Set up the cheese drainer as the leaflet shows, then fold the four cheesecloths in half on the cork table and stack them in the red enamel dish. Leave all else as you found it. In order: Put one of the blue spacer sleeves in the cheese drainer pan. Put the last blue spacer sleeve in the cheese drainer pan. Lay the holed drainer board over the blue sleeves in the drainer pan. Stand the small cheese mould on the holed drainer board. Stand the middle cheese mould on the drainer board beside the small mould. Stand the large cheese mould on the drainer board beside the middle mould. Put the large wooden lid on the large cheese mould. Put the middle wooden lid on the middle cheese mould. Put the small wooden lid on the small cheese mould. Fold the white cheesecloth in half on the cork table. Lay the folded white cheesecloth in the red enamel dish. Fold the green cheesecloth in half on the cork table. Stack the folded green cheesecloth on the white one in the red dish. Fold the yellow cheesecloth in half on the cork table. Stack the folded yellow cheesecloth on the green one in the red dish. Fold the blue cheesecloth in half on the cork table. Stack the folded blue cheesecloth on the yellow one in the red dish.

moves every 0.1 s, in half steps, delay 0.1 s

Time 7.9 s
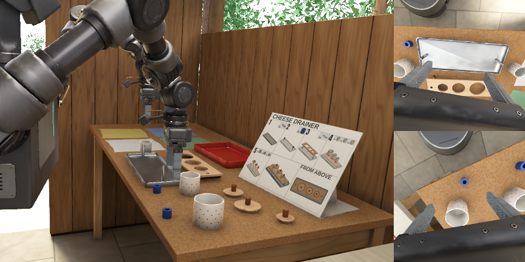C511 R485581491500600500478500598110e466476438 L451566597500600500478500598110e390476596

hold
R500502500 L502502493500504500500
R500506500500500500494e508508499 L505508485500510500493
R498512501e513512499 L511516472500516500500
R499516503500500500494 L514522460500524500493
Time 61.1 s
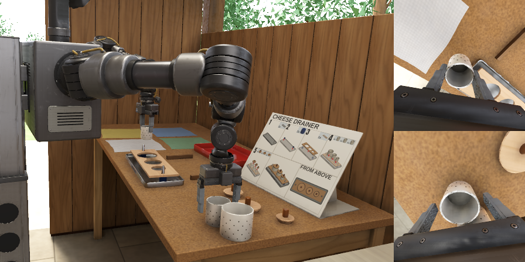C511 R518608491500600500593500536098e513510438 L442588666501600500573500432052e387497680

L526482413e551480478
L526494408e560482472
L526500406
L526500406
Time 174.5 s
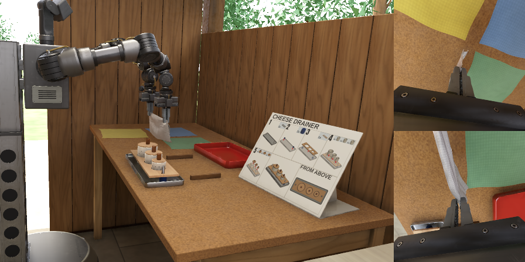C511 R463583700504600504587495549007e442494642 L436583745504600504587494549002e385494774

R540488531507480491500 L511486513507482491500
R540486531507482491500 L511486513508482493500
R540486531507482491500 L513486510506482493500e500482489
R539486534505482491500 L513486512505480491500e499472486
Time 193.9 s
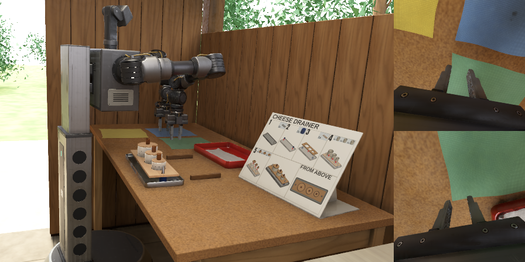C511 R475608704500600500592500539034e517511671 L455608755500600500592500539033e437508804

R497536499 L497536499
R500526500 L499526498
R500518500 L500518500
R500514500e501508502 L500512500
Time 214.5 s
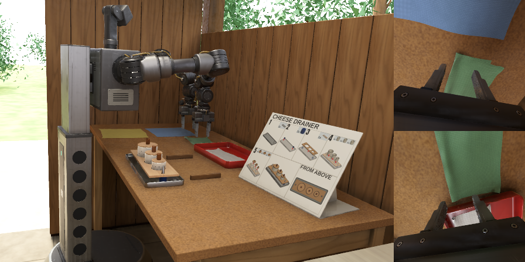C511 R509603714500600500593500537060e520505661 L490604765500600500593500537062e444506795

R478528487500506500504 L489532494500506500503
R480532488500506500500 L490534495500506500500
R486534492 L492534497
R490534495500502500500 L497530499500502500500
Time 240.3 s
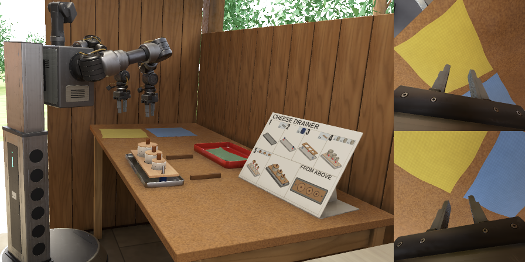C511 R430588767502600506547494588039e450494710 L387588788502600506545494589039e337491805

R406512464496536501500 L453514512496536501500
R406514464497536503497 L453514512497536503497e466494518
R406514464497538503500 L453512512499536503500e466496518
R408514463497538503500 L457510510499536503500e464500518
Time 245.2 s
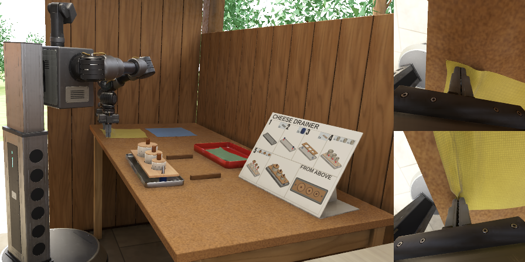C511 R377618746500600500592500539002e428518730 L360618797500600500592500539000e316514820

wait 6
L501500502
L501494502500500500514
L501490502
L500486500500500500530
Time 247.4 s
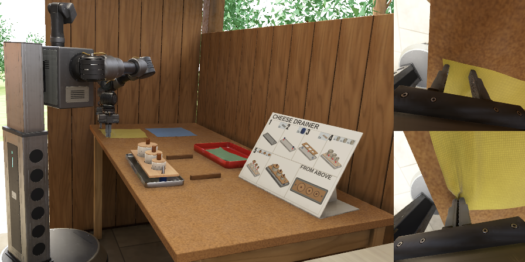C511 R378618746500600500592500539002e428518730 L360615797500600500592500538042e316512820

L493506492
L492510490
L494510491
L496510495
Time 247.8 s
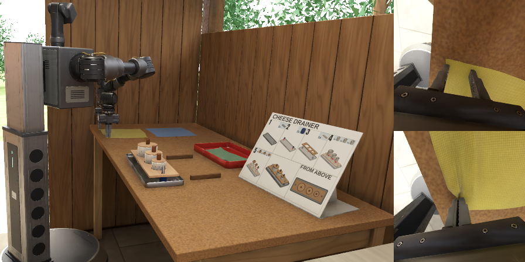C511 R378618746500600500592500539002e428518730 L359617795500600500592500539042e315513820

L499508498
L501508502
L503506501
hold
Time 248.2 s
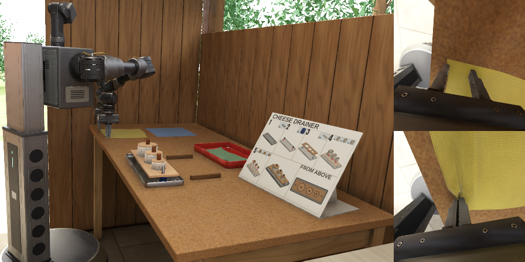C511 R378618746500600500592500539002e428518730 L358618795500600500592500538042e315514820

L501506502500500500494
L503506501
hold
hold
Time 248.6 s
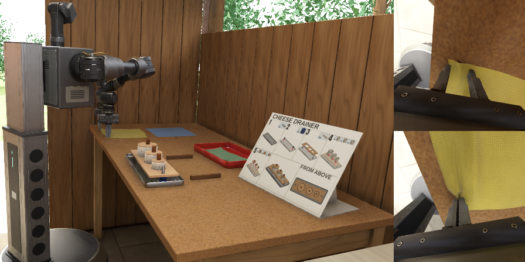C511 R378618746500600500592500539002e428518730 L359618795500600500592500539037e315514820

L503506501500500500495
hold
L503506503500500500495
hold
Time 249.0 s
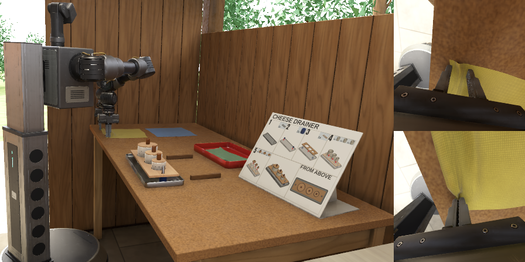C511 R378618746500600500592500539002e428518730 L359618795500600500592500539027e316514820

L503506503
L503506503500500500495
L505506502
hold
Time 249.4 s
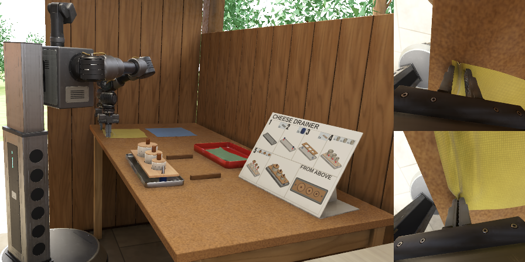C511 R378618746500600500592500539002e428518730 L359618795500600500592500539022e316514820

hold
L503506501500500500496
L505506502
hold
hold
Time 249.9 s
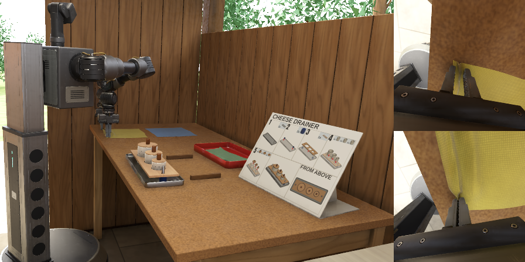C511 R378618746500600500592500539002e428518730 L359618795500600501592500539018e316514820

L503506501500500500495
hold
L503506501
hold
L503506501497500499496
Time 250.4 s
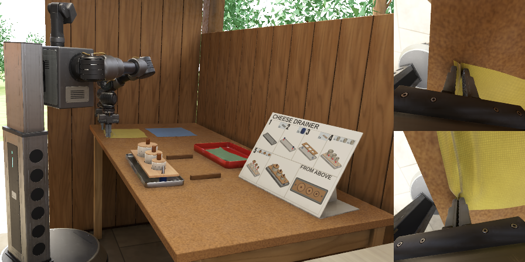C511 R378618746500600500592500539002e428518730 L360618795500600501592500539013e317514820

L503506503
L503506503500500500500
L503506501500500500497
L503506501500500500495
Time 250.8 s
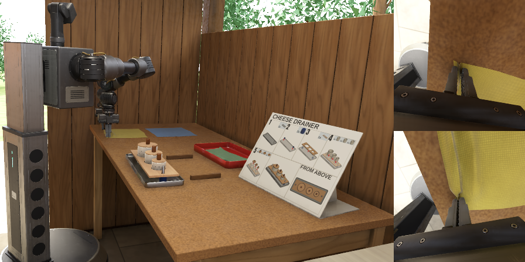C511 R378618746500600500592500539002e428518730 L360618795500600500592500538009e316514820

L503506501500500500506
hold
hold
L500506500500500500497
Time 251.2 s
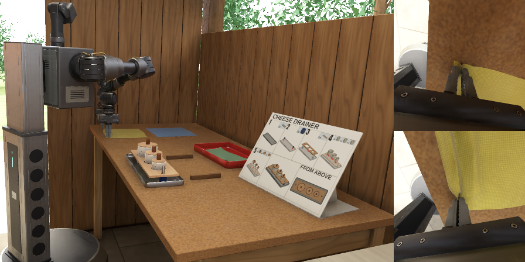C511 R378618746500600500592500539002e428518730 L360618795500600500592500538010e316514820

hold
L501506502
hold
hold
L503506501500500500495
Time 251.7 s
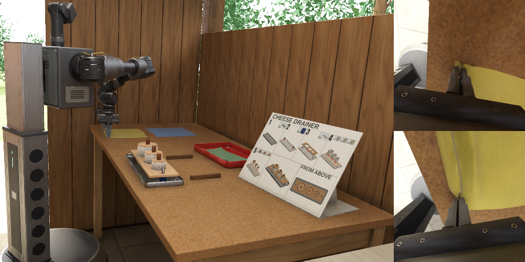C511 R378618746500600500592500539002e428518730 L360618795500600500592500538003e316514820

hold
hold
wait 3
R507498502 L503500503
R511490502 L508492503
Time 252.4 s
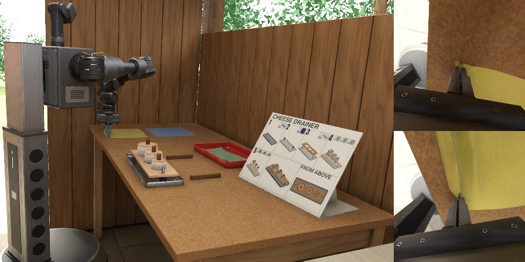C511 R378618746500600500592500539002e428518730 L360618795500600500592500538002e316514820

R512478504 L510478505
R514468503 L515468505e509468494
R519464503 L519462505e510466494
R524462506 L524462508
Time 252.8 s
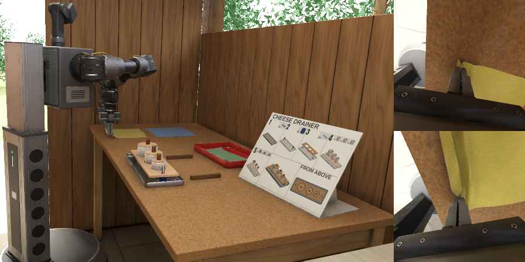C511 R380614747500600500592500539002e430514729 L362614796500600500592500538002e317511820

R530466510 L528464511
R532466511 L531466514
R534468510 L533468513
R536470510 L534470510
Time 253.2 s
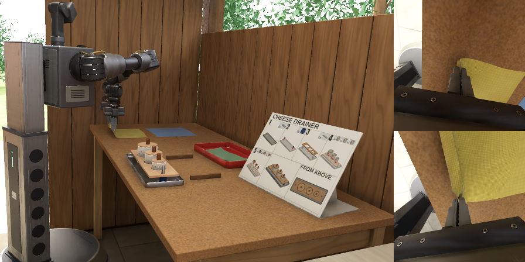C511 R386607748500600500592500539002e434508726 L368607798500600500592500538002e319506818

R539474511 L537472511
R539476513 L538476515
R535482512 L534482515
R532488509e516480485 L529488512
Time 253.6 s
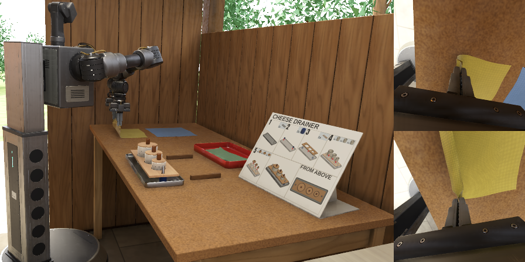C511 R392601750500600500592500539002e439503722 L374601800500600500592500538002e323502816

R524492506e511484489 L523492508
R517494504 L515494505
R507496502 L508498503
R503498501
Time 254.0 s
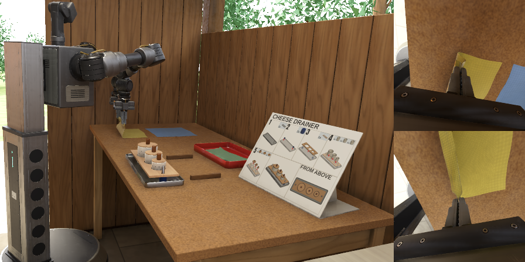C511 R398599752500600500592500539002e441500720 L380599803500600500592500538002e327501814

hold
hold
hold
R506502500 L507502502
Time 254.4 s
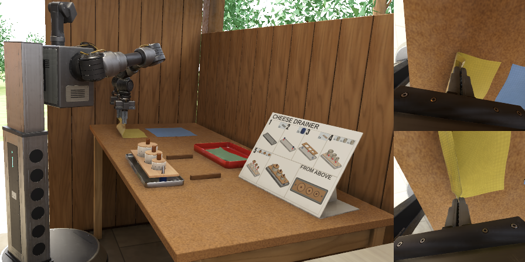C511 R399599753500600500592500539002e441500720 L381599803500600500592500538002e327501814

R514506503 L513504506
R524510508 L523508508
R532512509 L530512510
R536516510 L533516513
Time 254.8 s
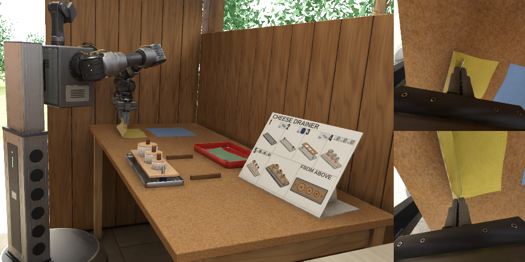C511 R402600754500600500592500539002e442501719 L384600804500600500592500538002e329502813

R539518511 L536518514
R539522513 L536522514
R537526511 L533528513
R532532511 L530532512
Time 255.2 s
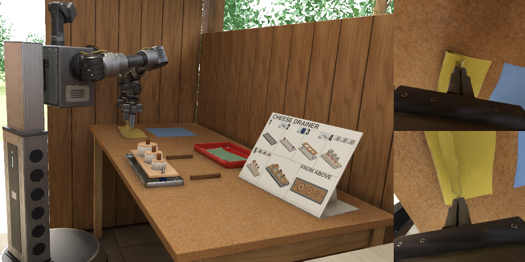C511 R410604756500600500592500539002e445504717 L391604806500600500592500538002e336506810

R530534510 L526532511
R526532507 L523530510
R519526503 L516526509
R511520502 L511520506
